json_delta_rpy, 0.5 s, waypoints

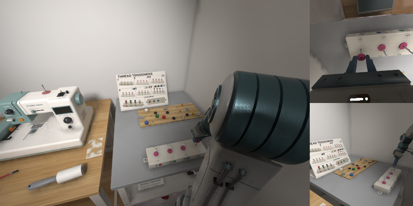R 358 -202 97, 26 0 -97, 2 100 0, 27. Base. Camera 9 128 633, 79 -20 -57, -25 -97 0

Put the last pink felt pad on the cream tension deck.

{"arm": {"position": {"x": 0.1, "y": -0.2, "z": -37.5}, "grip": 0.00}, "base": {"forward": 0.2, "left": 0.0, "turn_left": 0.0}}
